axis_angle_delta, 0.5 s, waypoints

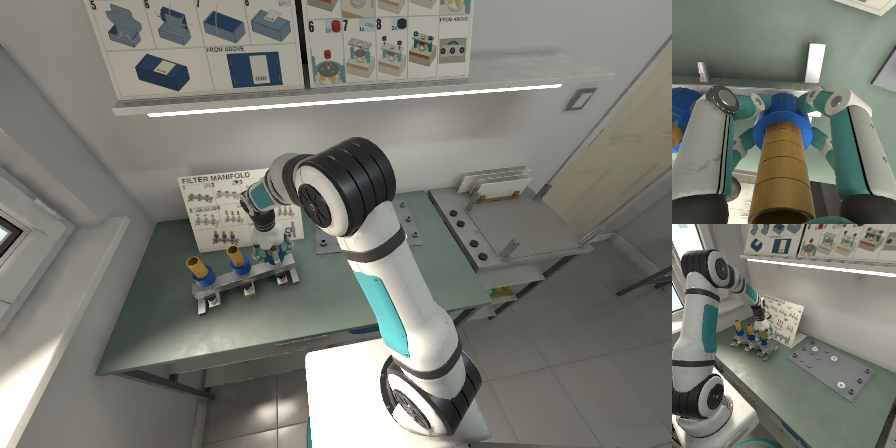R 522 298 120, 1 0 -100, -65 -76 -1, 52, tips 0 -36 147, 32 -11 147, 20 26 147, -20 27 146, -33 -11 147. Base. Camera 20 175 817, 65 -12 -75, -18 -98 0

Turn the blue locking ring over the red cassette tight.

position: 0.0 0.0 0.1; rotation: -0.02 0.02 -1.00 2.9; gripper: 5.5; thumb: 0.0 -0.1 0.0; index: 0.1 0.0 0.0; middle: 0.0 0.1 0.0; ring: -0.1 0.2 0.0; little: -0.1 0.0 0.0
base: 0.0 0.0 0.0
